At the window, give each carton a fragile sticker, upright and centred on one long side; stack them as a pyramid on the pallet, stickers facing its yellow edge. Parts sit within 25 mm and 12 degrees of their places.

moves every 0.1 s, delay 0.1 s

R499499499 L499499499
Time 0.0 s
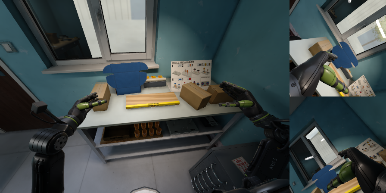C539 R592568338410499544541459582096t515488623i521606624m504606625r487607622l472604602e588628253 L447575338570501571570478432096t515512623i521394624m504394625r487393622l472396602e424630240 E487539

R499496499 L499496499
R499489499e501491500 L499489499e500491501
R499480500e501482500 L499481500e500482500
R499475500e500477500 L499476500e500477500
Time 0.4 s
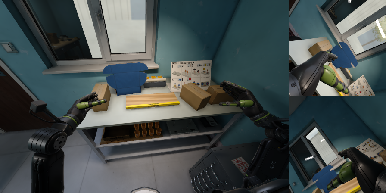C540 R592567338410499544541459582096t515488623i521606624m504606625r487607622l472604602e589629253 L447574338570501571570478432096t515512623i521394624m504394625r487393622l472396602e424631241 E487539

R499477499e500478500 L499478500e500478499
R499481499e498480499 L499482499e501480496
R499489499e497487499 L499490499e501488495
hold
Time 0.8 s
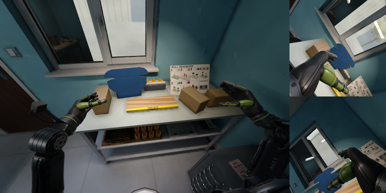C540 R592568338410499544541459582096t515488623i521606624m504606625r487607622l472604602e588629252 L448575338570501571570478432096t515512623i521394624m504394625r487393622l472396602e425630240 E487539

hold
hold
hold
hold
E509505
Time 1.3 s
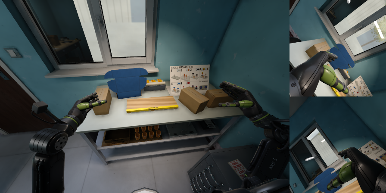C540 R592568338410499544541459582096t515488623i521606624m504606625r487607622l472604602e588629253 L448575338570501571570478432096t515512623i521394624m504394625r487393622l472396602e424630240 E487539

E529514
E548524
E552526
E537519
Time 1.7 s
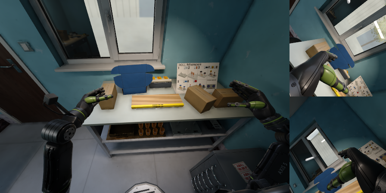C542 R602567330415499552548459578096t515488623i521606624m504606625r487607622l472604602e590628245 L458574343577501564563478425096t515512623i521394624m504394625r487393622l472396602e426629248 E493542

hold
hold
hold
hold
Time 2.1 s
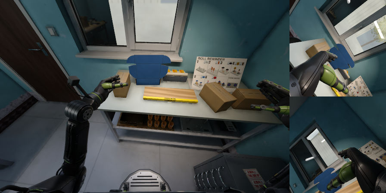C546 R614566317422499563558459571096t515488623i521606624m504606625r487607622l472604602e591626234 L473573348584501554553478418096t515512623i521394624m504394625r487393622l472396602e429628258 E500546

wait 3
R499497499500500501500
R499494499501499504500
R500489500502497508500e503499502
R502485501503496512500e505498502
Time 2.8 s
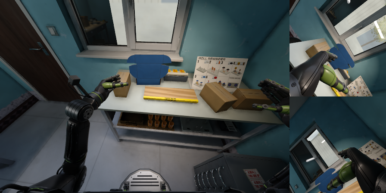C546 R614563317421493561559462571096t515488623i521606624m504606625r487607622l472604602e592626235 L473573348584501554553478418096t515512623i521394624m504394625r487393622l472396602e429628258 E500546

R504480500503494516500e506497503
R505476500504492520500e506497505
R507472499505490524500e507496505
R511470499505488528500e508496506
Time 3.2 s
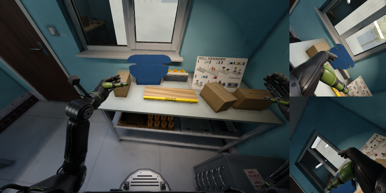C546 R616554317420471553560473575096t515488623i521606624m504606625r487607622l472604602e594625236 L473572348584501554553478418096t515512623i521394624m504394625r487393622l472396602e429628258 E500546

R515468499505486531500e509495506
R519467499504484534500e510494507
R524468499504481538500e511493507
R528470500505478540500e512493507
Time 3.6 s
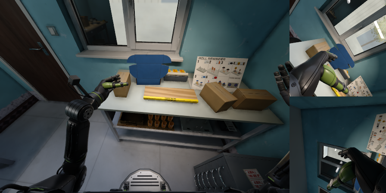C546 R624540316434433533549494587096t515488623i521606624m504606625r487607622l472604602e598623239 L473573348584501554553478418096t515512623i521394624m504394625r487393622l472396602e429628258 E500546

R532473501505475542500e512492508
R537476503505473544500e513490508
R539481507504471545500
R541487511504469547500
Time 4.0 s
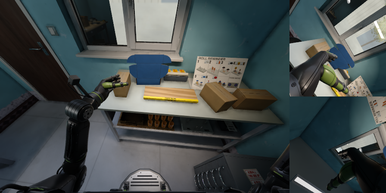C546 R644527317488401508505508600096t515488623i521606624m504606625r487607622l472604602e605618243 L473572348584501554553478418096t515512623i521394624m504394625r487393622l472396602e429628258 E500546

R543493514505468548500
R541500518506467548500
R539505521506467549500
R536510524506467550500
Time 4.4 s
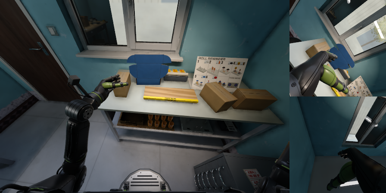C546 R665527325553416511458486590096t515488623i521606624m504606625r487607622l472604602e610612247 L473573348584501554553478418096t515512623i521394624m504394625r487393622l472396602e429628258 E500546

R531515526507468549500
R525519527507470548500
R520520528508471548500
R514521526508474547500
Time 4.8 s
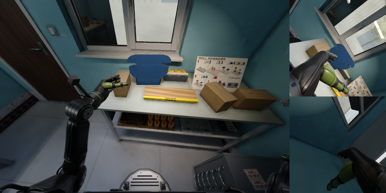C546 R678537338586467539449441563096t515488623i521606624m504606625r487607622l472604602e615606249 L473572348584501554553478418096t515512623i521394624m504394625r487393622l472396602e428628258 E500546

R510522525507476546500
R506521523507479545500e511486502
R502519520507482543500e510486501
R499518516506485540500e508488502
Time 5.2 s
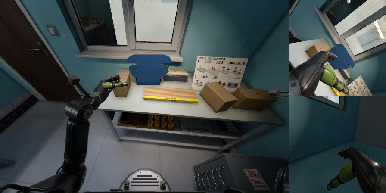C546 R681549350575517564483411543096t515488623i521606624m504606625r487607622l472604602e620601251 L473572348584501554553478418096t515512623i521394624m504394625r487393622l472396602e428628258 E500546

R497516514506487537500e508488502
R496514512505489533500
R496512509504491530500e506490501
R495509507503493527500e506491501
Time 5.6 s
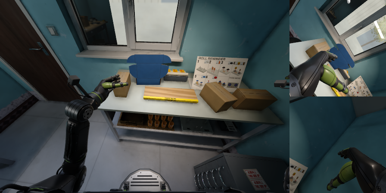C546 R680556356550541576519409537096t515488623i521606624m504606625r487607622l472604602e622597251 L473573348584501554553478418096t515512623i521394624m504394625r487393622l472396602e428628258 E500546

R495507506503495523500e505492501
R496505504502496518500
R496503502502497514500
R497502501501498510500
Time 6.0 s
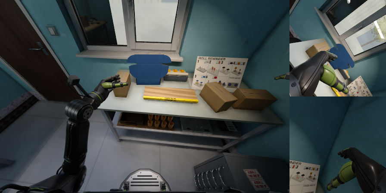C546 R677560359527552581546419536096t515488623i521606624m504606625r487607622l472604602e624594252 L473572348584501554553478418096t515512623i521394624m504394625r487393622l472396602e428628258 E500546

R498501500500499505500e502497499
hold
R498498498500500500500
hold
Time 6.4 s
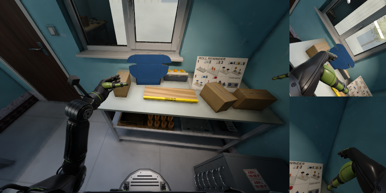C546 R677561359524553582549421537096t515488623i521606624m504606625r487607622l472604602e624593252 L473572348584501554553478418096t515512623i521394624m504394625r487393622l472396602e428628258 E500546

R499498499
hold
Lt500504499i500495498m500498499
Lt498512494i500491495m500491495r500495497l500498499
Lt501519489i500480487m500483489r500487492l499491494
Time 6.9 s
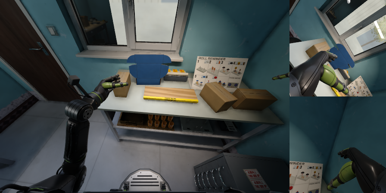C546 R677561359524553582549421537096t515488623i521606624m504606625r487607622l472604602e624593252 L473572348584501554553478418096t515514622i521392623m504393625r487393621l472396602e428628258 E500546

Lt501518486i500481485m500482487r500483489l499487490
Lt502513489i500486488m500489491r500483488l498483484
Lt500506494i500493493m500492493
Lt499503497m500495496r500494494
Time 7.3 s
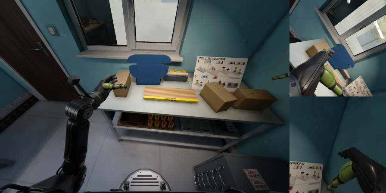C546 R677561359524553582549421537096t515488623i521606624m504606625r487607622l472604602e624593252 L473572348584501554553478418096t516535608i521372609m504374611r487373609l470380589e428628258 E500546

Lt499501499r500497497l499497496
R497499498t500506501i500494501m500493500r500493500l500495503 Lt500496504i500508507m500507507r500509507l502505505
R493501497499498500500t500512501i500488501m500488500r500488500l500491505 Lt500488509i500513510m500512510r500512510
R487504495496497500500t500513501i500486501m500488500r500488500l501491504 Lt500488509m500511509l501506506
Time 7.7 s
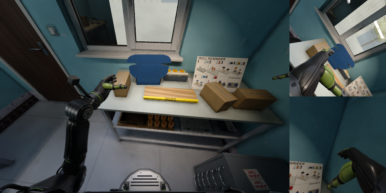C546 R676561359523553582549421537095t515492624i521601625m504602625r488602622l472602604e624594252 L473572348584501554553478418096t515534609i521374611m504374613r487375609l471380590e428628258 E500546

R479508491493494500500t500512500i500489500m500488500r500488500l501490504 Li500506504m500506504l500503503
R471512488491492500500t500512500i500489500m500488500r500488500l500492503 Lt500499501i500502501m500501500
R468513487489491499500t500503500i500501500m500497500r500494500l500493502 Lt500489505i500509504m500505501
R468512488489491499500t500514500i500494500m500497500r500495500l500494501 Lt500502498i500500501m500501500
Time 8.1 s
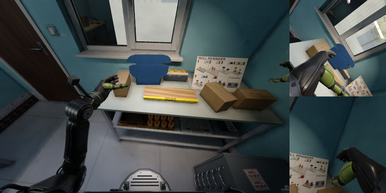C546 R667566355516562577545426550063t515508624i521585626m504586625r488586622l472589609e625594245 L473572348584501554553478418096t515524616i521384617m504382618r487382615l472386595e428628258 E500546

R476509491492493500500t500504500i500496500m500495500r500496500l500496500 Lt500501499
R485505494495495501500i500497500m500495500 Lt500494502i500503501m500502501
R493502497t500505500i500497500m500498500 L499499499t500501500i500499499m500499500
R497499498t501521497i500490499m500496499
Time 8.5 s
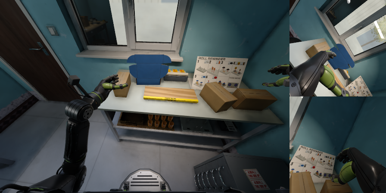C546 R658570352510569571540432561055t515513625i521583626m504582625r488582622l472584609e626593240 L473573348584501554553478418096t515519619i521387619m504385619r487382615l472385595e428628258 E500546

Rt500501500i500499500m500499500
Rt500492500i500502500
hold
hold
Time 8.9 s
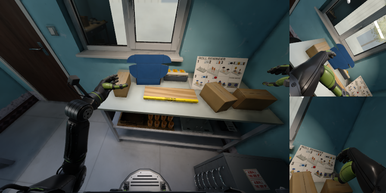C546 R658570352509570571540432561050t515516624i521580626m504581625r488582622l472584609e626593239 L473572348584501554553478418096t516523617i521383618m504383619r487382615l472385595e428628258 E500546

R498498499 L498499498
R498497498 L498498498
L498498498
hold
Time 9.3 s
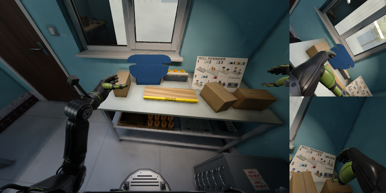C546 R657570352509569571540432561053t515513624i521581626m504581625r488582622l472584609e626593239 L472572348584501554553478418096t516523617i521383618m504383619r487382615l472385595e428628258 E500546

hold
hold
R499498499 B501498503
B505492511
B510484524
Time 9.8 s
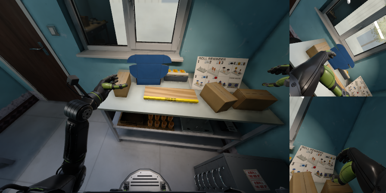C546 R658570352509569571540432561053t515513624i521581626m504581625r488582622l472584609e627593239 L472572348584501554553478418096t516523617i521383618m504383619r487382615l472385595e428628258 E500546

B516476537
B521469548
B526462558
B530457565
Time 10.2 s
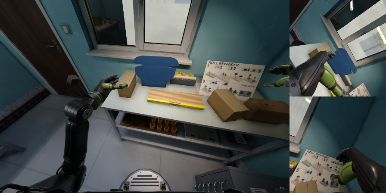C546 R658569352510569571540432561053t515513624i521581626m504581625r488582622l472584609e625593236 L473572348584501554553478418096t516523617i521383618m504383619r487382615l472385595e428628259 E500546

B533454571
B535452576
B535451577
B535451577
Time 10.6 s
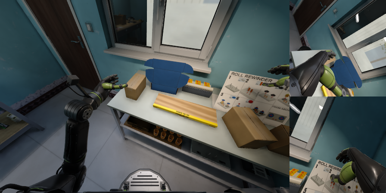C546 R657570352509570571540432561053t515513624i521581626m504581625r488582622l472584609e626593240 L472572348584501554553478418096t516523617i521383618m504383619r487382615l472385595e428628258 E500546

B534452575
B532455570
B528460562
B524466553
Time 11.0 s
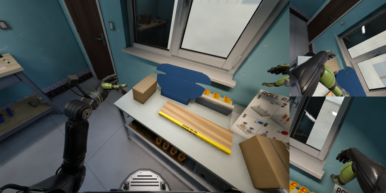C546 R657571352509570571540432561053t515513624i521581626m504581625r488582622l472584609e625593239 L472572348584501554553478418096t516523617i521383618m504383619r487382615l472385595e427628257 E500546

B519472544
B513479532
B508487520
hold
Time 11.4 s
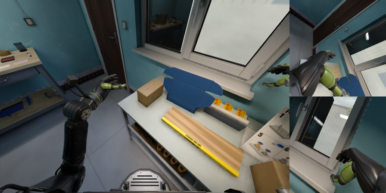C546 R657570351509570571540432561053t515513624i521581626m504581625r488582622l472584609e625593237 L471572347584501554553478418096t516523617i521383618m504383619r487382615l472385595e426628257 E500546

L498499498
hold
hold
hold
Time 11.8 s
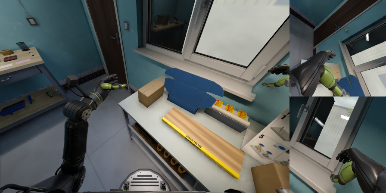C546 R657569352510569571540432561053t515513624i521581626m504581625r488582622l472584609e627593240 L472572348584501554553478418096t516523617i521383618m504383619r487382615l472385595e429628258 E500546

hold
hold
hold
hold
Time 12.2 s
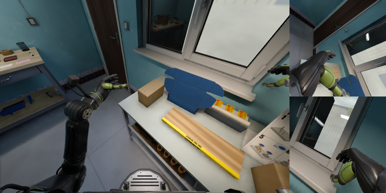C546 R657570352509570571540432561053t515513624i521581626m504581625r488582622l472584609e626593239 L472572348584501554553478418096t516523617i521383618m504383619r487382615l472385595e428628258 E500546

hold
R497506499498501500500
R494515499496503499500
R489528499493505499500
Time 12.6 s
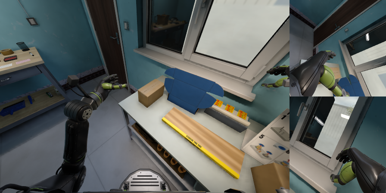C546 R657572352510571570540433562053t515513624i521581626m504581625r488582622l472584609e626593239 L472572348584501554553478418096t516523617i521383618m504383619r487382615l472385595e428628258 E500546

R485537498491507499500
R483543498490508499500
R483544497489507499500
R484545496489506500500
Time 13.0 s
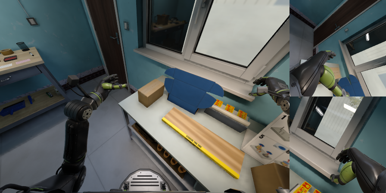C546 R652589351518579558546441566053t515513624i521581626m504581625r488582622l472584609e622600240 L472572348584501554553478418096t516523617i521383618m504383619r487382615l472385595e428628258 E500546

R485545494489506501500
R484545492489506502500
R483543490490506502500
R481542488491507501500
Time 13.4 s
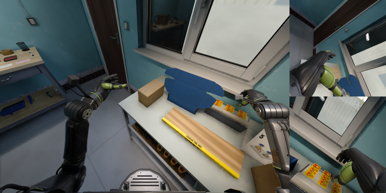C546 R646610348521588543554453570053t515513624i521581626m504581625r488582622l472584609e615608240 L472572348584501554553478418096t516523617i521383618m504383619r487382615l472385595e428628258 E500546

R481538486493509499500e481518495
R483527487495508497500
R488516490498506497500
R494506495499503498500
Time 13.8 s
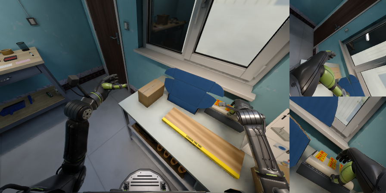C546 R639625342528590532561457567053t515513624i521581626m504581625r488582622l472584609e606617237 L472572348584501554553478418096t516523617i521383618m504383619r487382615l472385595e428628258 E500546

hold
hold
R499499499
R500499500
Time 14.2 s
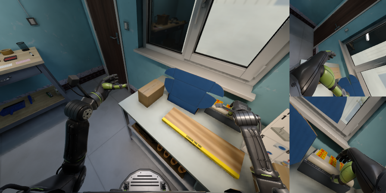C546 R638626342529591531561458566053t515513624i521581626m504581625r488582622l472584609e606617237 L472572348584501554553478418096t516523617i521383618m504383619r487382615l472385595e428628258 E500546

R502497504500502500500
R504497509500503500500
R503507508
R501518503500501500500
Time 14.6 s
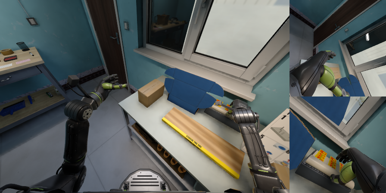C546 R640626344530591530563458565053t515513624i521581626m504581625r488582622l472584609e606617240 L472572348584501554553478418096t516523617i521383618m504383619r487382615l472385595e429628258 E500546

R499519499
R499515498
R499512499
R499510499
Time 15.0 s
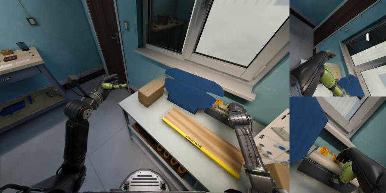C546 R640635345530591530564458564053t515513624i521581626m504581625r488582622l472584609e602620240 L472572348584501554553478418096t516523617i521383618m504383619r487382615l472385595e428628258 E500546

R499505499
R499501499
hold
hold
Rt500505500i500495500m500495500r500495500l500496500
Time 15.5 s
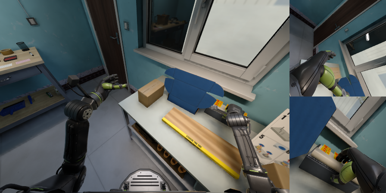C546 R640637345530591530564458564053t515513624i521581626m504581625r488582622l472584609e602620239 L472572348584501554553478418096t516523617i521383618m504383619r487382615l472385595e428628258 E500546

hold
Rt500505500i500495500m500495500r500495500l500496500
Rt500504500i500495500m500495500r500495500l500496500
Rt500504500i500494500m500495500r500495500l500496500
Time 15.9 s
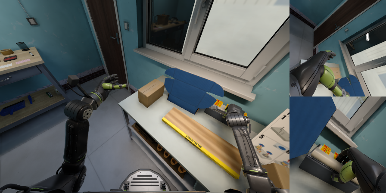C546 R640637345530591530564458565043t515518624i521576626m504576625r488576622l472580609e602620239 L472572348584501554553478418096t516523617i521383618m504383619r487382615l472385595e428628258 E500546

Ri500494500m500495500r500495500l500496500
Rt500504500i500494500m500495500r500495500l500496500
Rt500504500i500499500m500495500r500495500l500495500
Rt500504500m500500499r500498500l500495500
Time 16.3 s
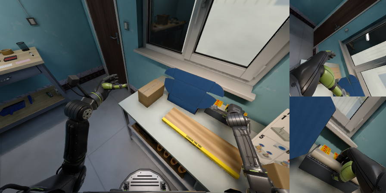C546 R640636345530591530564458564032t516523624i521570626m504570626r488570622l472573609e602620239 L472572348584501554553478418096t516523617i521383618m504383619r487382615l472385595e428628258 E500546

Rt499504500r500500499l500495500
Rt499504500m500501500l500495500
Rt500505500l500495500
Rt500505500l500494500
